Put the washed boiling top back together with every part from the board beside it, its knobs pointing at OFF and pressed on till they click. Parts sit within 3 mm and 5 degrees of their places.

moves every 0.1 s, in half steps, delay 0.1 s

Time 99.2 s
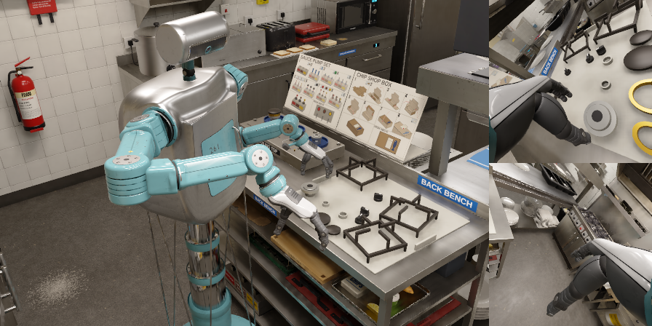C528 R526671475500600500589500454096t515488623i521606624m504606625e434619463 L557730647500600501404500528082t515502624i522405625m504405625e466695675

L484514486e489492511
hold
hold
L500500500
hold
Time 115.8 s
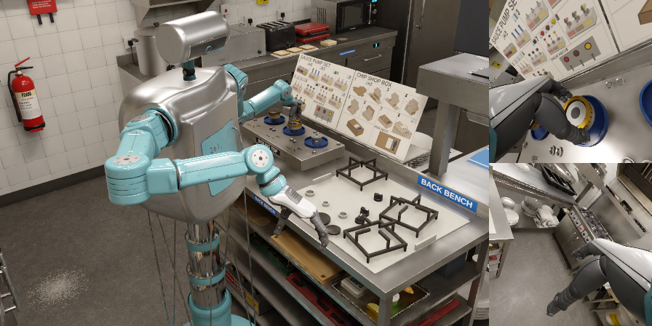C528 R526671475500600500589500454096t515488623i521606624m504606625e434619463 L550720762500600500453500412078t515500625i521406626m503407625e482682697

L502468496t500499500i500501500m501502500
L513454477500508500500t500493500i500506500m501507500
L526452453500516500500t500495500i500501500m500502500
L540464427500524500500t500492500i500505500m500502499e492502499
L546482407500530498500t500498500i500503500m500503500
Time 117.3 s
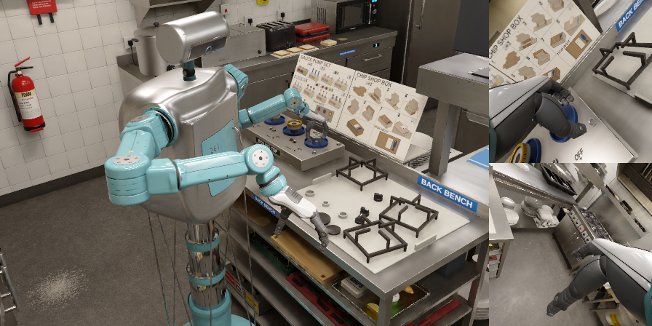C528 R526671475500600500589500454096t515488623i521606624m504606625e434619463 L568716702500600501406501465055t515488625i521418625m504417625e475688690

L478530392498540500500
L469530395498540500500
L461530398498538500500
L457530400498538502500
L450532403500536502500
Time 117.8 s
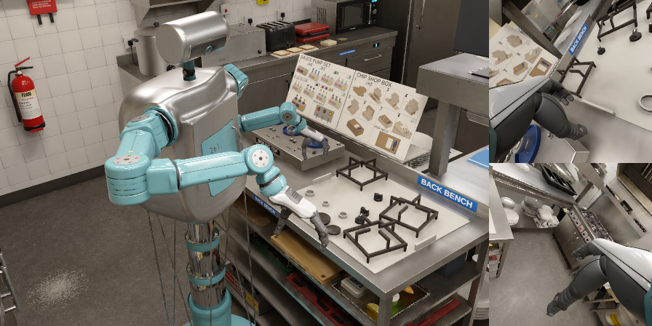C528 R526671475500600500589500454096t515488623i521606624m504606625e434619463 L561724674501600500400501500058t515490625i521417625m504417625e467689687

L445532408500536500500
L439532411498534500500
L437534413498534500500
L438534421498532500500
L440530432498528502500
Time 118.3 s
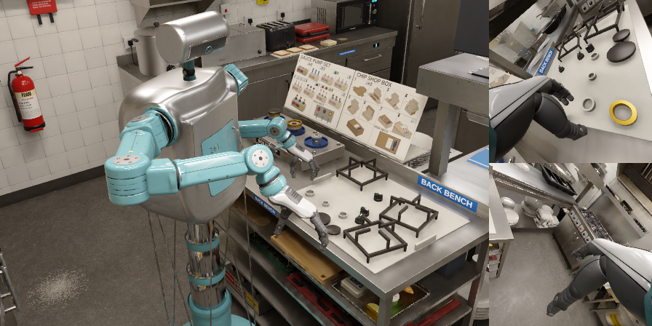C528 R526671475500600500589500454096t515488623i521606624m504606625e434619463 L547732649501600500405501532058t515490625i521417625m504417625e456687683

L452526449500520502500
L468522466500512500500
L482514482500506500500
hold
hold
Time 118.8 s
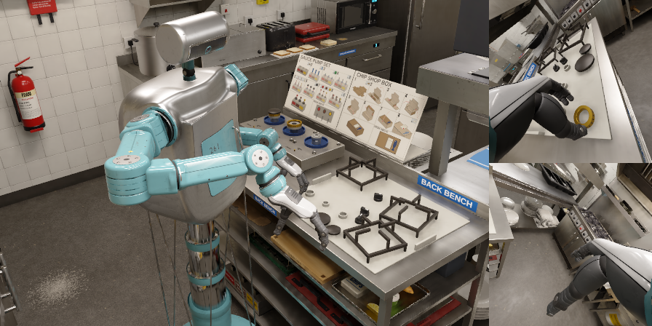C528 R526671475500600500589500454096t515488623i521606624m504606625e434619463 L536738637501600500412501547058t515490625i521417625m504417625e450685681

hold
L500512500
L500524500500500502500e509500509
L500528500
L500526500t500498500i500503500m500503500
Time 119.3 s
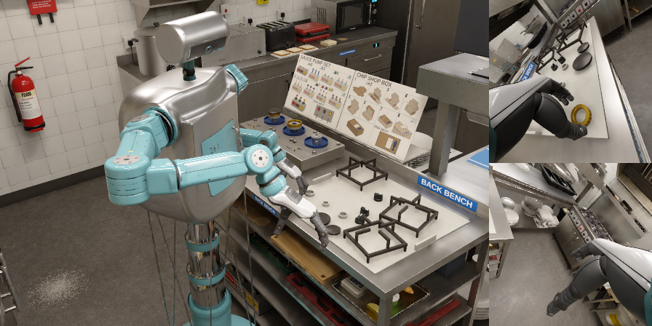C528 R526671475500600500589500454096t515488623i521606624m504606625e434619463 L535742637500600500412500547058t515490625i521417625m504417625e451685682

L500520500t500492500i500508500m500508500
L500514500t500488500i500512500m500512500
L500508500t500489500i500510500m500511500
Lt500497499i500502499m500500499
Lt501487497i500507498m500501498
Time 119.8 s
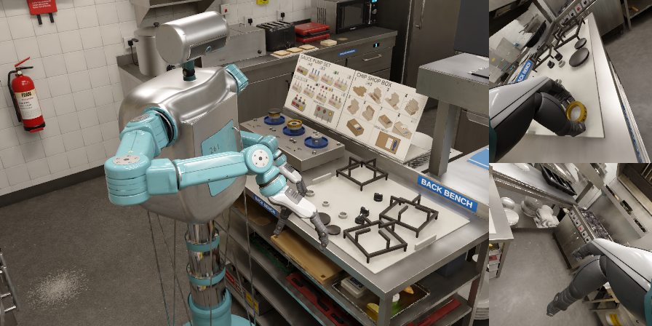C528 R526671475500600500589500454096t515488623i521606624m504606625e434619463 L536745637500600500412500547042t515483625i521426626m504426626e451686681

Lt502478495i500512497m500504498
Lt502477495i499514498m500506499
Lt502477495i499516497m500508499
hold
L502492502
L505476507500498500500
L520460517500492500500
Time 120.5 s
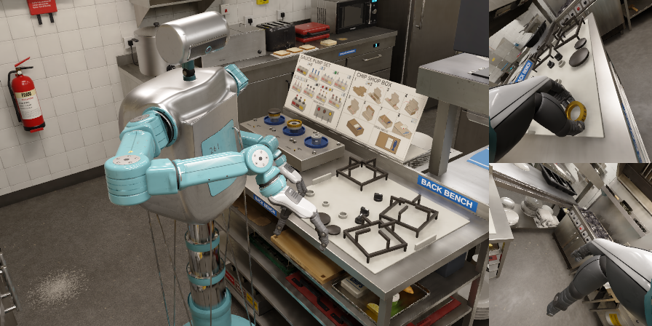C528 R526671475500600500589500454096t515488623i521606624m504606625e434619463 L536744637500600500412500547040t515481624i521426625m504426625e451685682

L538448533500484500500
L554446551500476500500
L564448567500470500500
L567454575500466500500
L566458581500464500500
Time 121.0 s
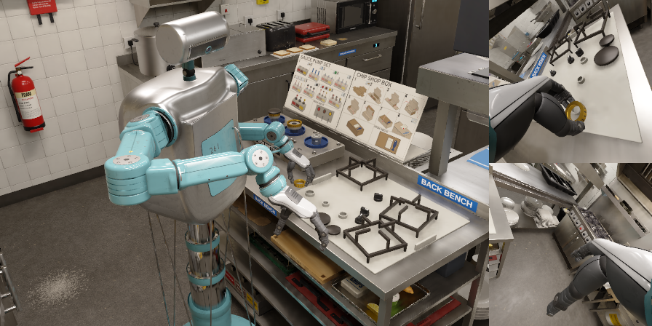C528 R526671475500600500589500454096t515488623i521606624m504606625e434619463 L546733648500600499405500532040t515481624i521426625m504426625e457687684

L561460587500462500500
L559464590502462498500
L552466594502462498500
L548468597502462500500
L541472600500462500500
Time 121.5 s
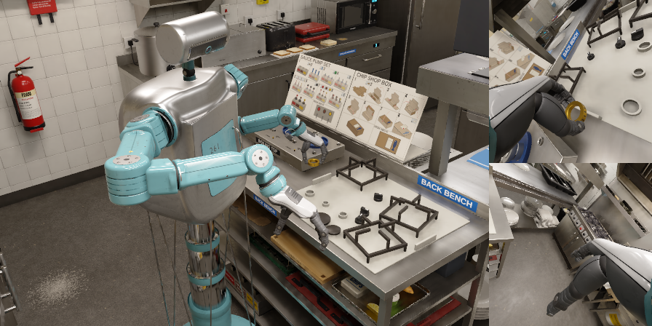C528 R526671475500600500589500454096t515488623i521606624m504606625e434619463 L562723671500600499400500498040t515481624i521426625m504426625e469689686

L535474603500462500500
L529476607502460498500
L524478608502460498500
L518482609502462500500
L512486610502462500500
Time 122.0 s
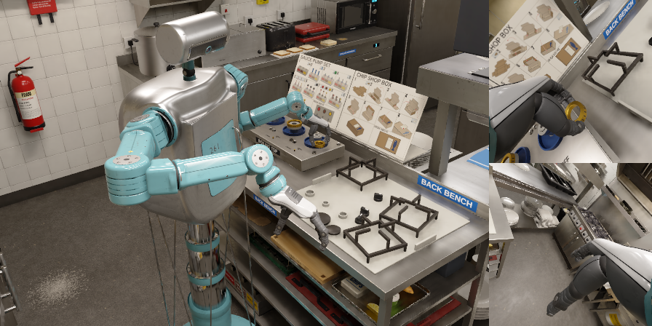C528 R526671475500600500589500454096t515488623i521606624m504606625e434619463 L571716698500600499407500463040t515481624i521426625m504426625e478688690

L504492605502464500500
L500498597502468500500
L498506578502474500500
L497514554502482498500
L498516528502490500500
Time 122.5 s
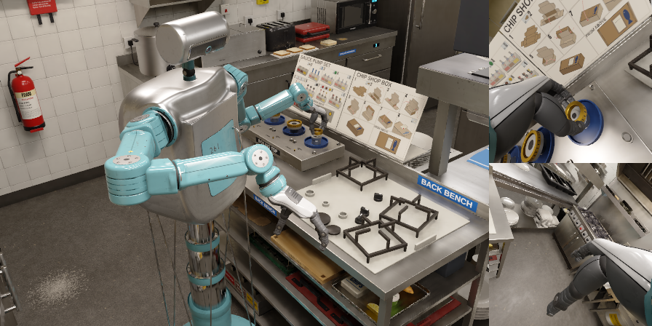C528 R526671475500600500589500454096t515488623i521606624m504606625e434619463 L572715724500600499422500437040t515481624i521426625m504426625e485686693

L499510510
hold
hold
hold
L500502498
L501506496
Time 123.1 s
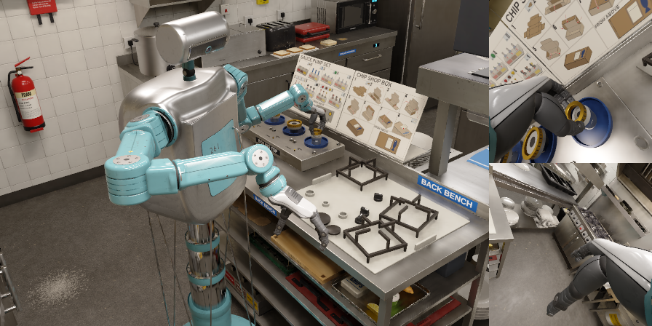C528 R526671475500600500589500454096t515488623i521606624m504606625e434619463 L572717728500600500425500434040t515481624i521426625m504426625e486686693

L500512498
L500516500
L500514500
L500508500t501482497i499512498m501506499
Lt500494499i500504499m500502499
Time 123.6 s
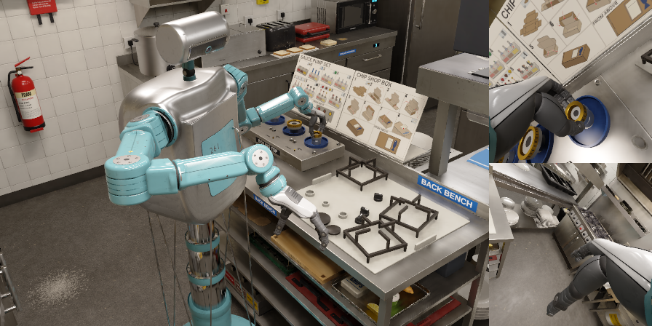C528 R526671475500600500589500454096t515488623i521606624m504606625e434619463 L572720728500600500425500434040t515481624i521426625m504426625e485687692

Lt500501500i500499500m500499500
Lt500501500i500499500
Lt500501500i500498500m500498500
Lt500502500i500498500m500497500
Lt500505500i500494500m500494500
Li500495500
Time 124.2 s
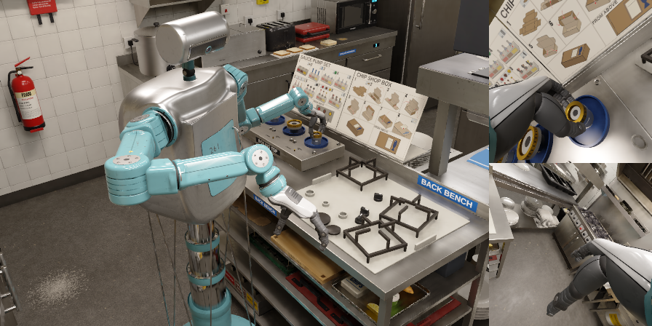C528 R526671475500600500589500454096t515488623i521606624m504606625e434619463 L572720728500600500425500434047t515485624i521423625m504423625e485687692

hold
hold
L500488498
L501470496m500499500
L508462473500504500500t500503500i500496500m500496500
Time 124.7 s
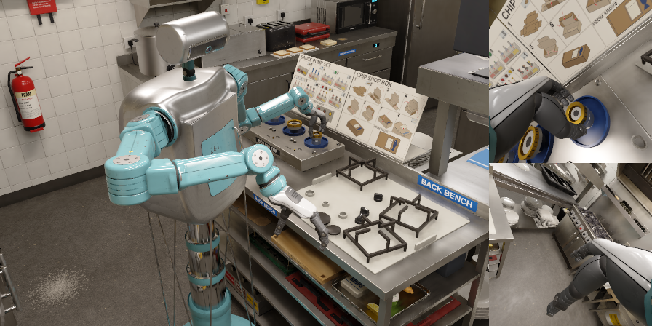C528 R526671475500600500589500454096t515488623i521606624m504606625e434619463 L572719728500600500425500434055t515489624i521418625m504419625e485687692

L516466442500508500500
L523478416500512500500
L525490400500512500500
L524500392498514500500
L522506390498514500500
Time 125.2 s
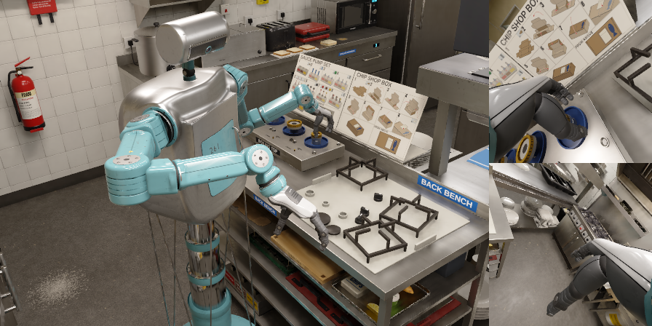C528 R526671475500600500589500454096t515488623i521606624m504606625e434619463 L578713706500600500419500441061t515491624i521415625m504415625e489689689

L518508391500516500500e513514479
L516512391500516500500e513514477
L512514391498516500500e516516472
L510514388498514500500e516518468
L506516390498514500500
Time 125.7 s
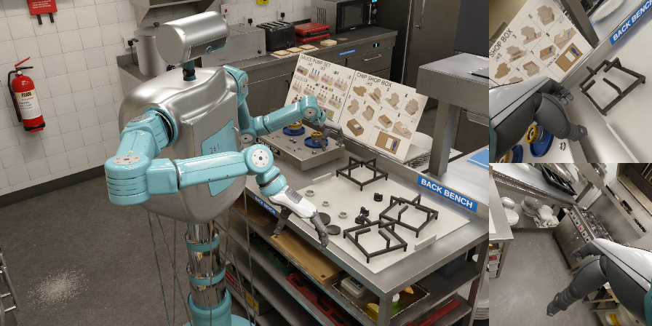C528 R526671475500600500589500454096t515488623i521606624m504606625e434619463 L581715680500600500412501452061t515491624i521415625m504415625e492692684

L504518390498516500500
L502520391500516500500
L498520391500516500500
L494520390498514500500
L492520390498514500500
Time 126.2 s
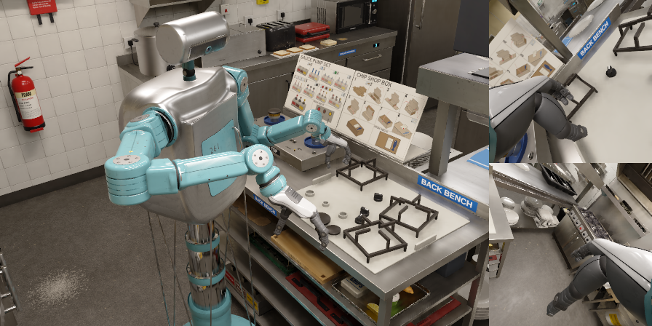C528 R526671475500600500589500454096t515488623i521606624m504606625e434619463 L581721647501600500406501466061t515491624i521415625m504415625e497698671

L490522392500516500500
L488524394500516500500
L484524393498514500500e506510454
L480524392498514500500
L477526394500514500500
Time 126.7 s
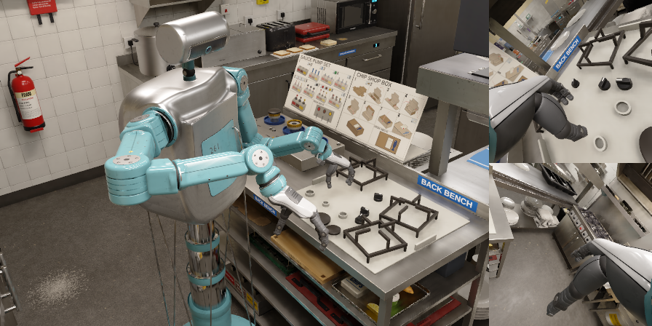C528 R526671475500600500589500454096t515488623i521606624m504606625e434619463 L578726622501600500403501477061t515491624i521415625m504415625e498701660

L475526394500516500500e513502461
L473526396498516502500e523498475
L471526399498514502500e529494478
L470528405498512500500e529494476
L473526416500512500500e531492478
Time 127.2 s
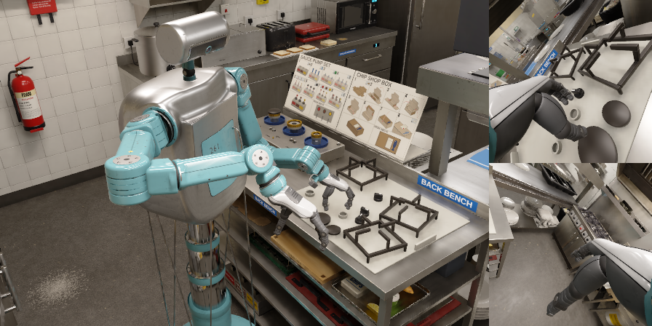C528 R526671475500600500589500454096t515488623i521606624m504606625e434619463 L570734592501600500400501491061t515491624i521415625m504415625e504701649

L478524435500510500500e530492484
L484520456498508500500e520494488
L491514477
L495506491
hold
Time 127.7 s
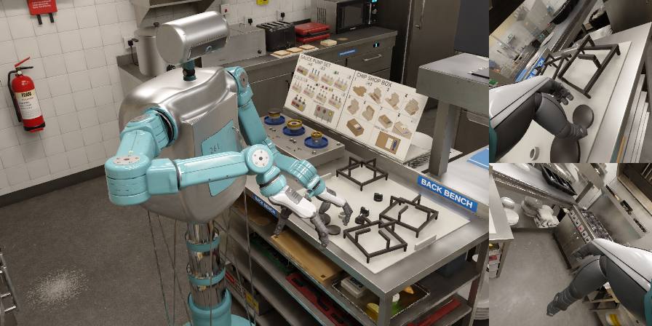C528 R526671475500600500589500454096t515488623i521606624m504606625e434619463 L567738581501600500400501497061t515491624i521415625m504415625e508700646

hold
hold
L500512500502500502500
L500522500
L500526498
L500526500t501497500i500503500m500503500
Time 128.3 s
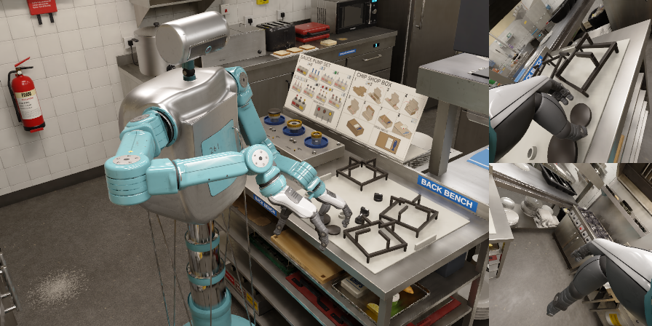C528 R526671475500600500589500454096t515488623i521606624m504606625e434619463 L567741581500600500400500497061t515491624i521415625m504415625e508700645

L500520500t501491500i500509500m500508500
L500514500t500488500i500512500m500512500
L500508500t500499500i500501500m500501500
Lt500494499i500502499m500499499
Lt501485498i499508499m500502499
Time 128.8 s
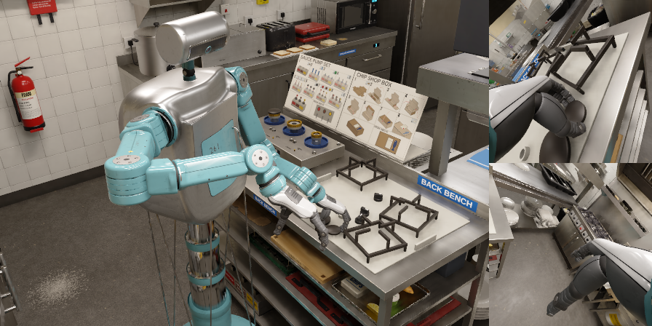C528 R526671475500600500589500454096t515488623i521606624m504606625e434619463 L567745581500600500400500497049t515486625i521421625m504421625e507700645

Lt502477496i499514498m501507499
Lt502479496
Lt502477495i500517497m500510498
hold
L502490502m500509498
L503474506
L509458523500496500500
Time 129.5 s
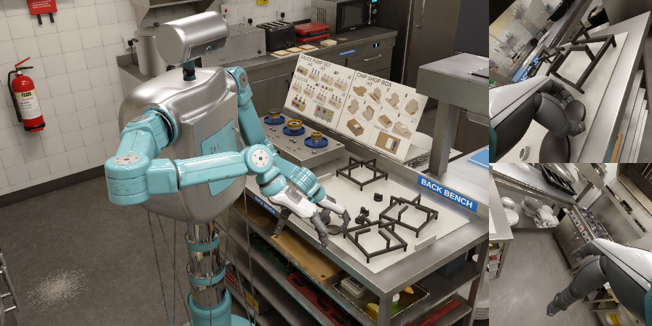C528 R526671475500600500589500454096t515488623i521606624m504606625e434619463 L567745581500600500400500497044t515482624i522423625m504423625e507700645

L516446546500492500500
L523444570500488500500
L529448586500484500500e513490552
L530456597500482500500e512488560
L529462603502482500500
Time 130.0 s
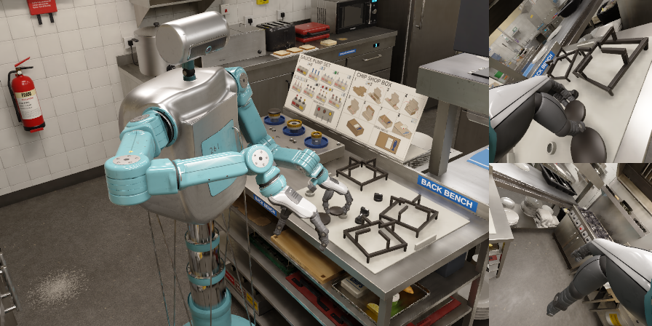C528 R526671475500600500589500454096t515488623i521606624m504606625e434619463 L571732595500600500401500489044t515482624i522423625m504423625e509699654

L527466604502482500500
L525468604500482500500
L523470606500482500500
L520472608502482500500
L516476609502482500500e490476561
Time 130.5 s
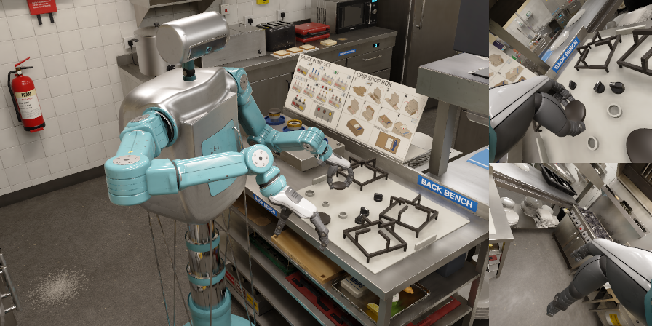C528 R526671475500600500589500454096t515488623i521606624m504606625e434619463 L579722625500600500404500471044t515482624i522423625m504423625e508694673

L514476609500480500500e486474563
L510478610500480500500
L508478610502482500500
L504480609502482500500
L502482611500480500500
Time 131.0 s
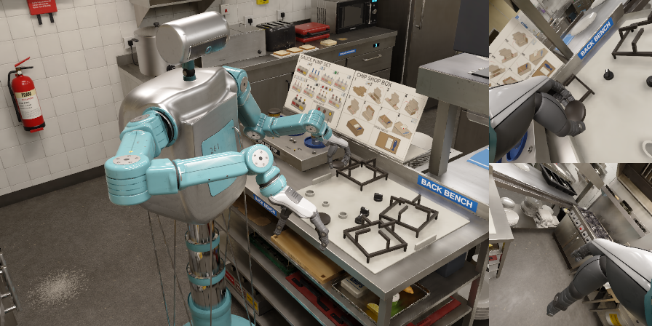C528 R526671475500600500589500454096t515488623i521606624m504606625e434619463 L582717654500600500411499455044t515482624i522423625m504423625e503687687

L499484613500480500500
L496486612502480500500
L492486610502480500500e468478532
L490488610502482500500e468480530
L488488611502482500500e469484524
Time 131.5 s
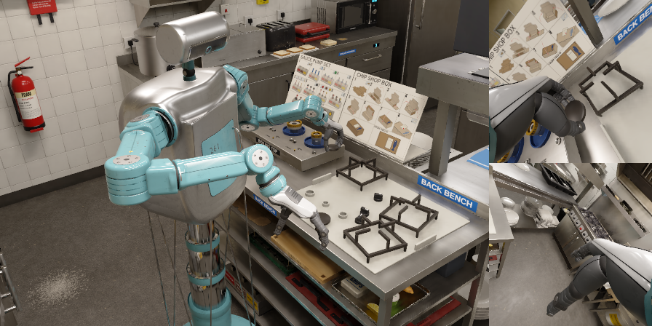C528 R526671475500600500589500454096t515488623i521606624m504606625e434619463 L581713681499600499419499441044t515482624i522423625m504423625e496683695

L484492611502480500500e469488518
L480494610502480500500e472488516
L478496610500482500500e474488515
L476500604500482500500e476490511
L478504594502484500500
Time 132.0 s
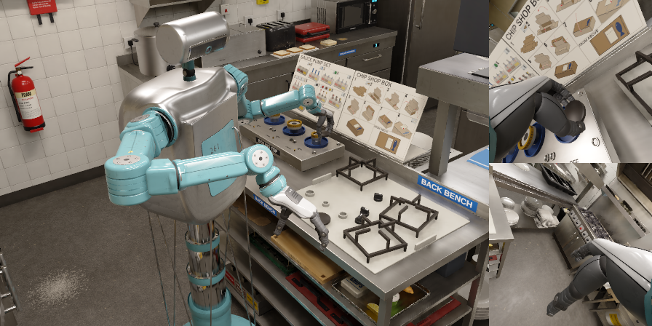C528 R526671475500600500589500454096t515488623i521606624m504606625e434619463 L577711710499600499430499428044t515482624i522423625m504423625e488680700

L480510576502486500500
L485516551502490500500
L490516527
L496508512
hold
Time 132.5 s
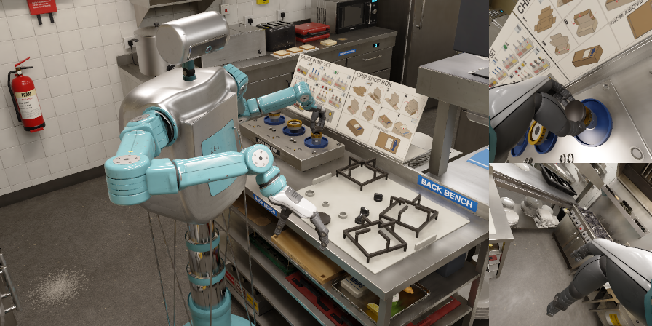C528 R526671475500600500589500454096t515488623i521606624m504606625e434619463 L572714728499600500438499421044t515482624i522423625m504423625e485679701

hold
hold
L501502496
L503506494
L502514496
L500518498
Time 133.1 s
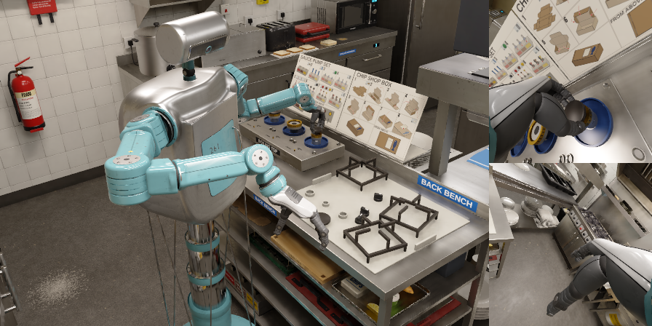C528 R526671475500600500589500454096t515488623i521606624m504606625e434619463 L572715728499600500438500421044t515482624i522423625m504423625e485679700

L498516500
L500510500t502482496i499512498m501507498
Lt501494499i500504499m500502499
Lt500501500i500499500m500499500
L500498500t500501500m500498500
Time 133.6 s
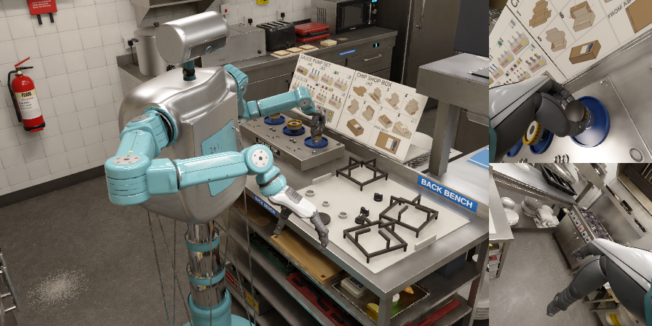C528 R526671475500600500589500454096t515488623i521606624m504606625e434619463 L572719728499600500438500421046t516484624i522423625m504422625e485680699

Lt500501500i500498500m500498500
Lt500502500i500498500m500498500
Lt500506500i500494500m500495500
Li500496500m500496500
hold
Lt500501500i499499500
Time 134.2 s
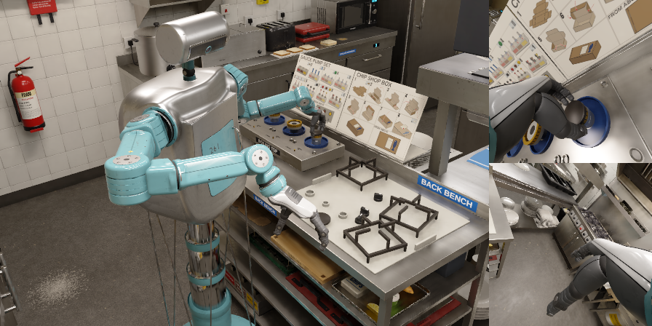C528 R526671475500600500589500454096t515488623i521606624m504606625e434619463 L572719728499600500438500421058t515490624i522417625m504417625e485680700

L498486498
L499470496t500501500i500498500m500498500
L497464473500510500500t500506500i500493500m500493500
L495468443500520500500t500512500i500488500m500488500
L490478418498528500500t500512500i500489500m500489500e474498501
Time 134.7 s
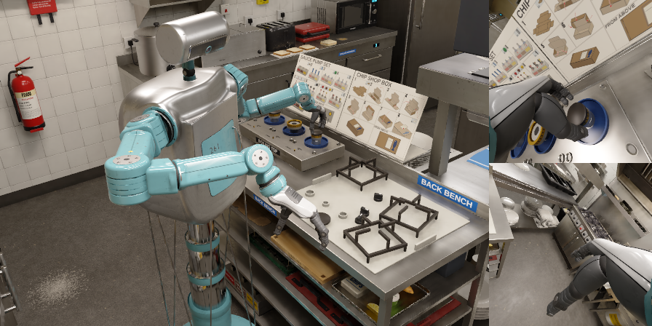C528 R526671475500600500589500454096t515488623i521606624m504606625e434619463 L572713724499600500434500424067t515494625i521412625m504412625e485679700

L489488402498534498500e470500498
L487500396498538498500
L488506394500538500500
L488510394500536502500
L490512394498536502500
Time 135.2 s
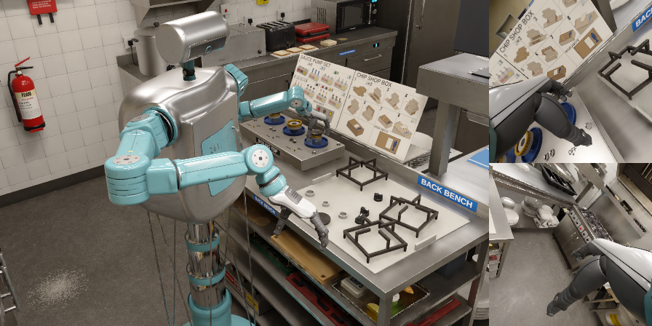C528 R526671475500600500589500454096t515488623i521606624m504606625e434619463 L569712695500600501413501451086t515504624i521403625m504403625e477680699

L490514394498538500500e494502497
L488516394498538500500e500502500
L487518396498536500500
L489518396498536500500
L489518396500538500500
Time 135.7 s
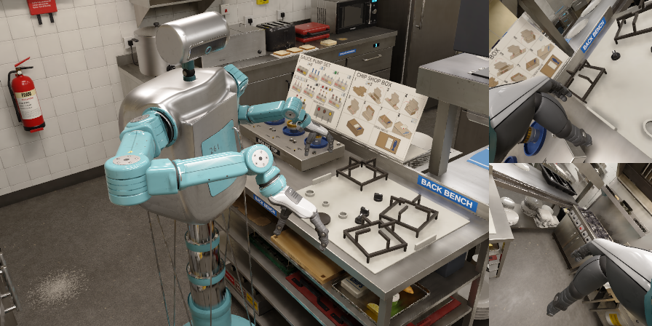C528 R526671475500600500589500454096t515488623i521606624m504606625e434619463 L565716667500600500401500483086t515504624i521403625m504403625e478682697

L489520396500538500500
L489522396498536502500
L489524398498536502500
L489526398498536500500
L489526398498536500500
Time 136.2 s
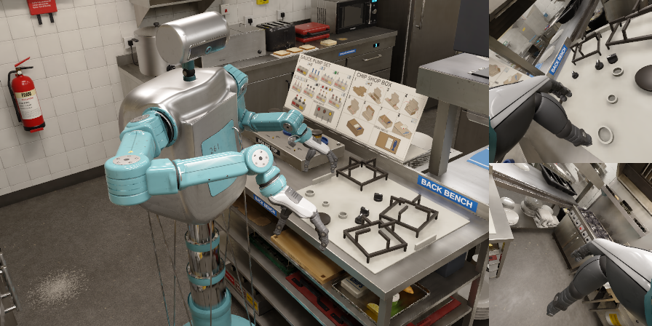C528 R526671475500600500589500454096t515488623i521606624m504606625e434619463 L563721642500600500401500514086t515504624i521403625m504403625e484685694

L487528396498536500500
L487530397500536500500
L489532398500536500500
L489534400498536502500
L489536410498532502500
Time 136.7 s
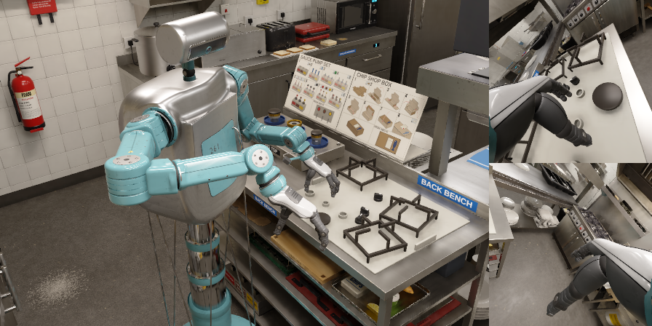C528 R526671475500600500589500454096t515488623i521606624m504606625e434619463 L560729615500600500411500545086t515504625i521403625m504403625e494692685

L490536422498528500500
L493532443498520500500
L496530465498512500500
L498520484500506500500
hold
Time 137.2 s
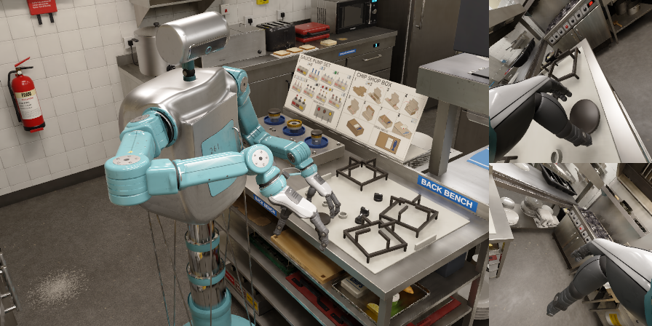C528 R526671475500600500589500454096t515488623i521606624m504606625e434619463 L558738599500600500421500561086t515504625i521403625m504403625e499696675

hold
hold
L500510500
L498522500
L498528500
L500526502t500498500i500503500m500503500
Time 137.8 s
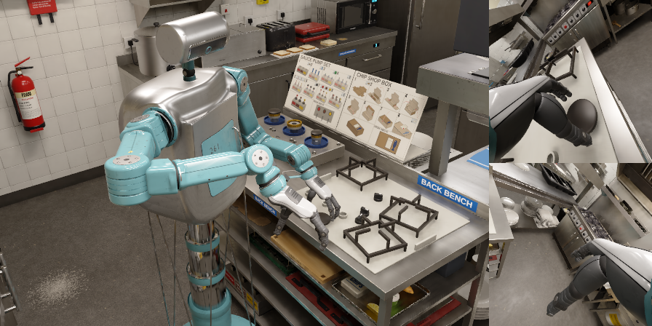C528 R526671475500600500589500454096t515488623i521606624m504606625e434619463 L558740598500600500421500562086t515504625i521403625m504403625e499696674

L500520500t500492500i500509500m500509500
L500516500t500489500i500512500m500512500
L500508500t500489500i500510500m500506500
Lt500501500i500501500m501500500
Lt500492500i500505500m500502500
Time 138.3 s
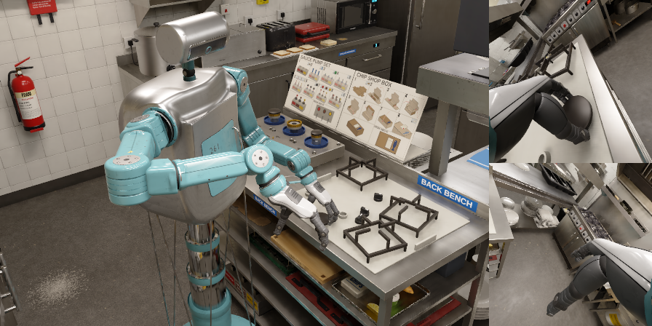C528 R526671475500600500589500454096t515488623i521606624m504606625e434619463 L558745598500600500421500562071t515497624i521412625m504412625e498697674

Lt500482500i499511500m500506500
Lt501474499i499516500m500508500
Lm500508499
Lt501474498i499517499m500510499
L502492502
L505476507500498500500
L513458522498492500500
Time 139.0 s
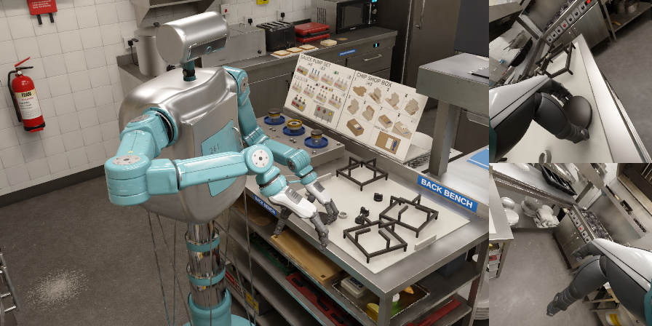C528 R526671475500600500589500454096t515488623i521606624m504606625e434619463 L558744599499600500421499561068t515496625i521413626m503413625e498696674

L524446547498482500500
L535442571500474500500
L541446586500470500500
L542452594500466500500
L542458598502464498500
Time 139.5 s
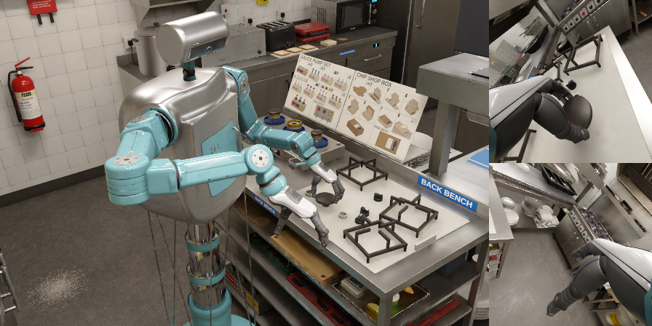C528 R526671475500600500589500454096t515488623i521606624m504606625e434619463 L566731615499600499410500544068t515496625i521413626m503413625e498693682

L537462602502464498500
L535466603502462500500
L531468607500462500500e488476533
L527470606500462500500e484478530
L522472608502460500500e483482524
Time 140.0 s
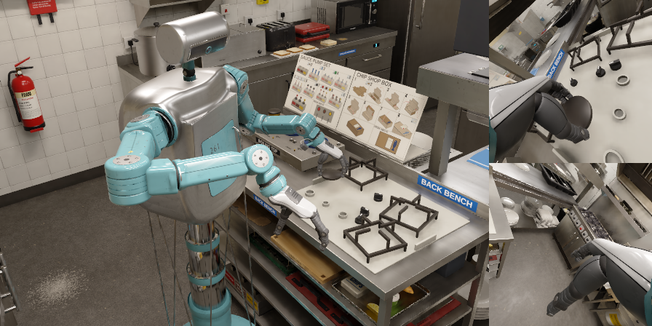C528 R526671475500600500589500454096t515488623i521606624m504606625e434619463 L576722646500600499400500508068t515496625i521413626m503413625e494686693

L518474609502460500500
L514476609502460498500
L510476608502460498500
L504478607502460500500
L500478607502460500500
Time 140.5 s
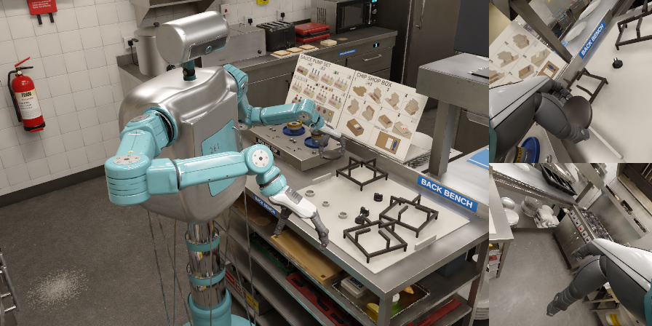C528 R526671475500600500589500454096t515488623i521606624m504606625e434619463 L579716671501600499403500475068t515496625i521413626m503413625e490683696

L494480608500460500500
L490480608500462500500
L486482607502462500500e489490511
L482484607502460500500e491490511
L478484606502460500500e491492509
